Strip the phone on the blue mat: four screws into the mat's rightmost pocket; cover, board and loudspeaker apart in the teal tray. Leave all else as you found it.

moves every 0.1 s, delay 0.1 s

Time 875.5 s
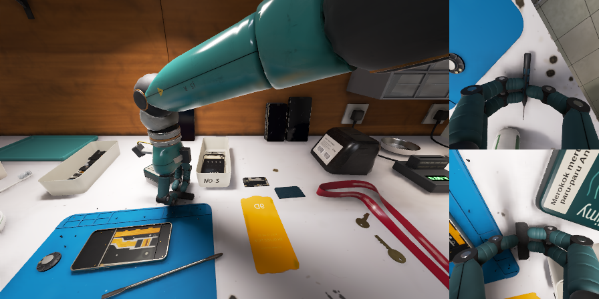C529 R470567325501600502518497598012t500483630i512513631m488512631e527485282 L407568274501600502436502423002t500511630i512492631m488492631e363463233 E499529

hold
hold
Lm500505497
hold
R503499501
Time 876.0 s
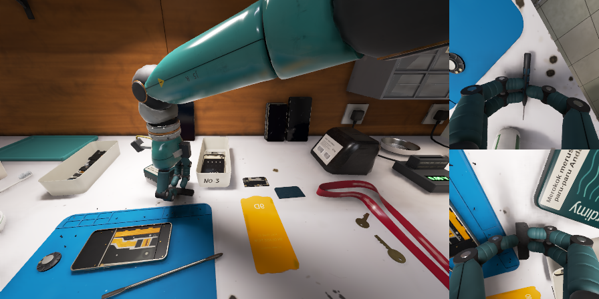C529 R471565325501600502518498598012t500483630i512513631m488512631e529484283 L407568274501600502436502423002t500512630i512492631m488492631e363463233 E499529

R507497502
R509496503
R508497503
R505498501
hold
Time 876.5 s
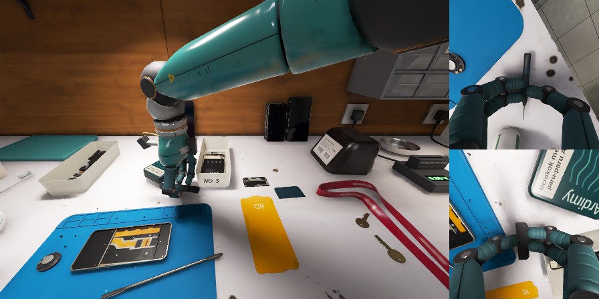C529 R474563327501600503518497598012t500483630i512513631m488512631e532483285 L407568274501600502436502423002t500512630i512492631m488492631e363463233 E499529

R500500500
hold
R500500500500502500500
R501498497500514501500
R502496495500526501500
R502496495500532500500
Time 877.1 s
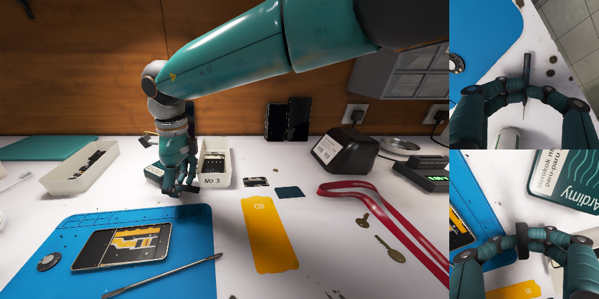C529 R474563326500600502526498596012t500483630i512513631m488512631e534482285 L407568274501600502436502423002t500512630i512492631m488492631e363463233 E499529

R501497495499533500500
R501497496499533500500
R501497497500532500500
R501497497500532500500
R501498497500533500500
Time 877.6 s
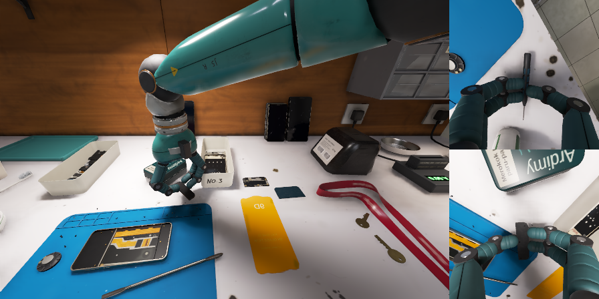C529 R475561324502600501576498564012t500483630i512513631m488512631e536481286 L407568274501600502436502423002t500512630i512492631m488492631e363463233 E499529

R500498498500533500500
R499498498500533500500
R499498498500533501500
R500499498500532501500
R501499499500532500500
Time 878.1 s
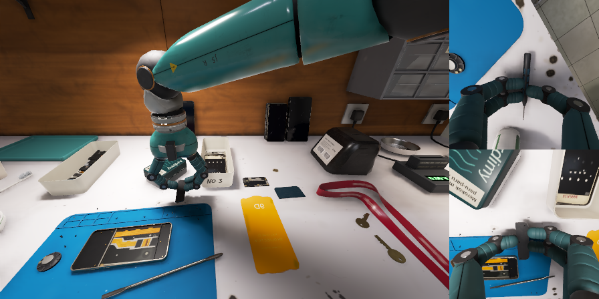C529 R475560322502600500600498508012t500483630i512513631m488512631e537481287 L407568274501600502436502423002t500512630i512492631m488492631e363463233 E499529

R500499499500533500500
R499499499500533500500
R499500500500533500500
R499500500500532500500
R500500500500532500500
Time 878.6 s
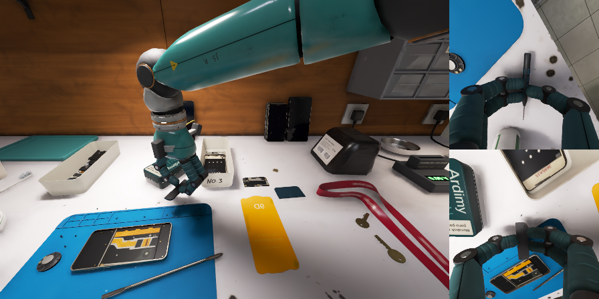C529 R475559322502600499586498449012t500483630i512513631m488512631e537481286 L407568274501600502436502423002t500512630i512492631m488492631e363463233 E499529

R499500500500533500500
R499500501500533500500
R499500501500532501500
R499501501500533501500
R499501501500533500500
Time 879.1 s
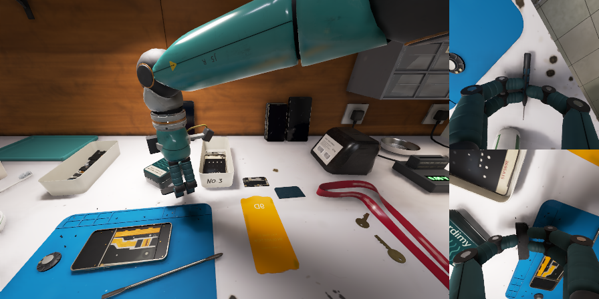C529 R474560322501600498541498409012t500483630i512513631m488512631e536482286 L407568274501600502436502423002t500512630i512492631m488492631e363463233 E499529

R499501501500532500500
R499501502500532500500
R499501503500533500500
R499501503500533500500t500503498i500499500m500497498
R499502503500533500500
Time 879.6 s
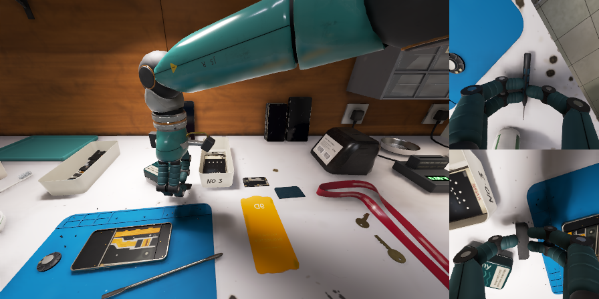C529 R474560323500600498481498402012t500483630i512513631m488512631e535482286 L407568274501600502436502423002t500512630i512492631m488492631e363463233 E499529

R498502502500532500500
R498502502500532500500
R498502503500533500500
R498503504500533500500
R498503504500533500500
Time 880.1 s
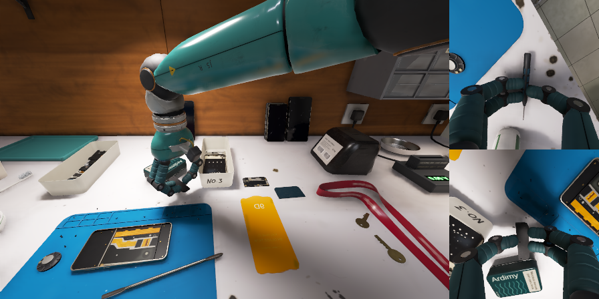C529 R473561325499600498428498431012t500483630i512513631m488512631e533483285 L407568274501600502436502423002t500512630i512492631m488492631e363463233 E499529

R498503504500532501500
R498504506501532501500
R498505507501530500500
R498503504500519500500
R499501501500507500500
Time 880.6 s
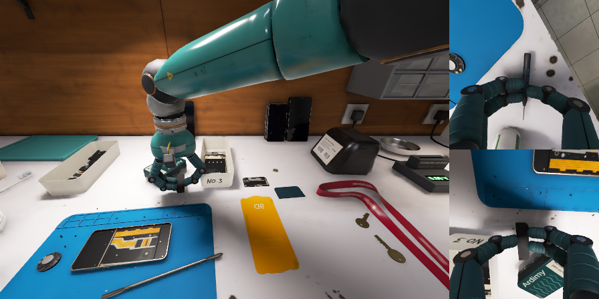C529 R472563328498600500401498484012t500483630i512513631m488512631e530485283 L407568274501600502436502423002t500512630i512492631m488492631e363463233 E499529

hold
hold
R504501497500496500500
R506501495500494500500
R505501496500496500500
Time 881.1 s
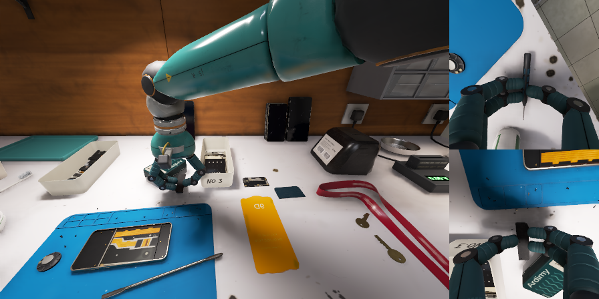C529 R472564327498600500401498488012t500483630i512513631m488512631e530485283 L407568274501600502436502423002t500512630i512492631m488492631e363463233 E499529

R502500498500498500500
hold
hold
hold
R500501500
R500503500
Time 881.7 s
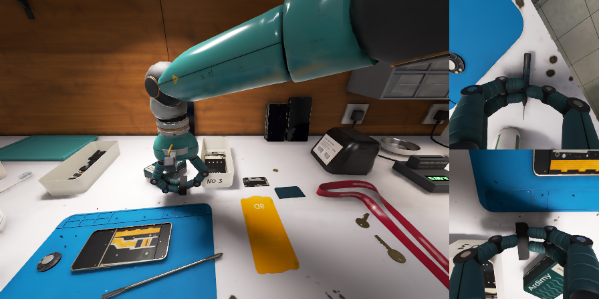C529 R474564326498600500401498484012t500483630i512513631m488512631e533485284 L407568274501600502436502423002t500512630i512492631m488492631e363463233 E499529

R499505500
R499505500
R500504500
R501504500
R500505500
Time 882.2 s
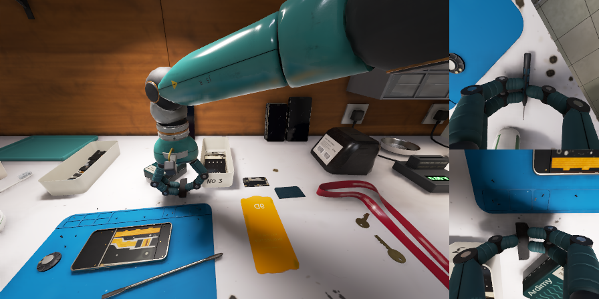C529 R473566326498600500401498484012t500483630i512513631m488512631e532486283 L407568274501600502436502423002t500512630i512492631m488492631e363463233 E499529

R500505500
R500504500
R500504500
R499503500
hold
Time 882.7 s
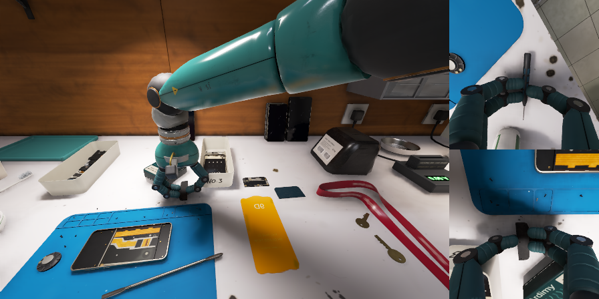C529 R474568326498600500401498484012t500483630i512513631m488512631e531487283 L407568274501600502436502423002t500512630i512492631m488492631e363463233 E499529

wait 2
Rt500502499i500499500m500498499
Rt500501500i500499500m500499500
Rt500498500i500502500m500502500
Rt500497500i500503500m500503500
Rt500495500i500506500m500506500
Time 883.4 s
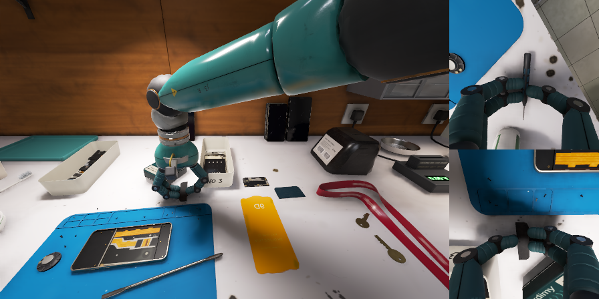C529 R473569326498600500401498484013t500483630i512513631m488513631e531488282 L407568274501600502436502423002t500512630i512492631m488492631e363463233 E499529

Ri500506500m500506500
Rt500498500
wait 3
Rt500501499
Rm500500499
hold
hold
R502500500
